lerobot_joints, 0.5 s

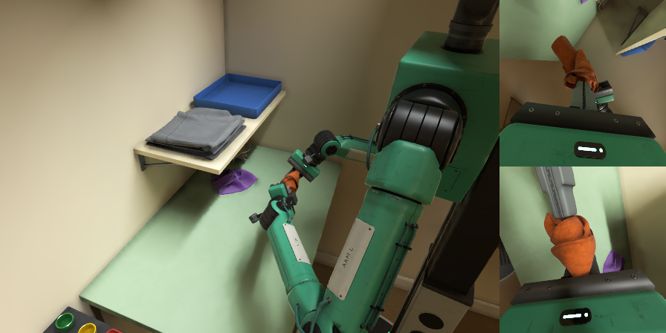R joints -1 19 -39 123 10 -72 125, 438 -40 237, 49 37 -79, 83 7 55, 14. L joints 0 38 -42 115 -91 30 50, 401 30 269, 26 -93 -27, 49 -12 87, 3. Torso joints 920. Base. Camera 63 836 953, 43 -71 -56, -85 -53 2
{"right_j1.pos": -0.8, "right_j2.pos": 18.7, "right_j3.pos": -38.5, "right_j4.pos": 122.7, "right_j5.pos": 9.6, "right_j6.pos": -71.8, "right_j7.pos": 124.6, "right_grip.pos": 13, "left_j1.pos": 0.4, "left_j2.pos": 38.3, "left_j3.pos": -41.6, "left_j4.pos": 114.9, "left_j5.pos": -90.9, "left_j6.pos": 29.9, "left_j7.pos": 50.2, "left_grip.pos": 2, "t1.pos": 919.7, "forward.pos": 0.0, "left.pos": 0.0, "turn_left.pos": 0.0}

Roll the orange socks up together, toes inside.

{"right_j1.pos": -0.8, "right_j2.pos": 18.7, "right_j3.pos": -38.5, "right_j4.pos": 122.7, "right_j5.pos": 9.6, "right_j6.pos": -71.8, "right_j7.pos": 124.6, "right_grip.pos": 11, "left_j1.pos": 2.1, "left_j2.pos": 34.8, "left_j3.pos": -43.1, "left_j4.pos": 112.7, "left_j5.pos": -94.7, "left_j6.pos": 30.3, "left_j7.pos": 70.7, "left_grip.pos": 4, "t1.pos": 919.7, "forward.pos": 0.0, "left.pos": 0.0, "turn_left.pos": 0.0}
